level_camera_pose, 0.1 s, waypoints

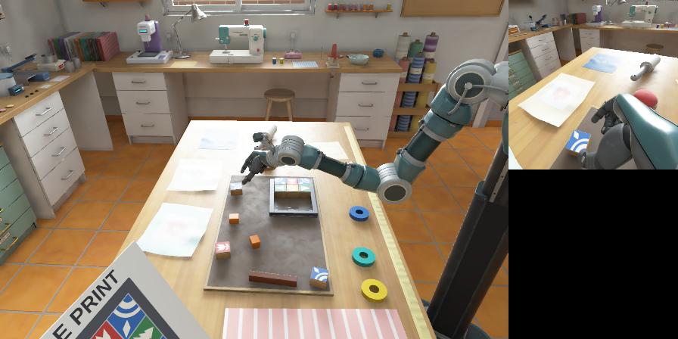R -45 627 952, -62 78 -7, -12 0 99, 32, tips 15 14 124, 15 79 126, 6 44 74, -10 40 66, -21 39 59. Base. Camera 702, -1 54 84, 100 2 0
R489657488438578493488500599032t500500500i500500500m500500500r500500500l500500500 B500500500

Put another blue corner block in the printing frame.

R485661487438578493488500599032l499500500 B500501500
